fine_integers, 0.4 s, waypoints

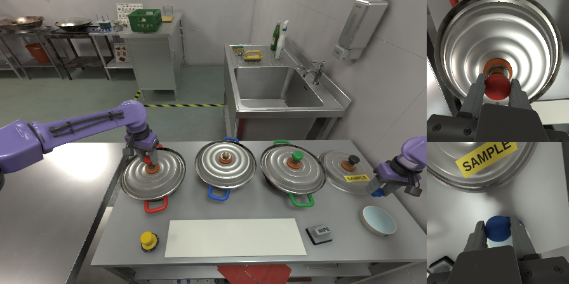R 461 -608 96, 0 -1 -100, -23 -97 1, 38. L 593 221 154, 1 0 -100, -31 -95 0, 38. Base. Camera 132 -4 682, 72 -3 -70, -4 -100 0
46059,-60795,9613,31130,-3679,52,3825,59312,22150,15415,-31008,4889,-99,3827,0,0,0

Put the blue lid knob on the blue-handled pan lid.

49203,-51047,13483,30206,8669,71,0,59220,22219,15195,-24447,19748,-26,0,-6,0,3
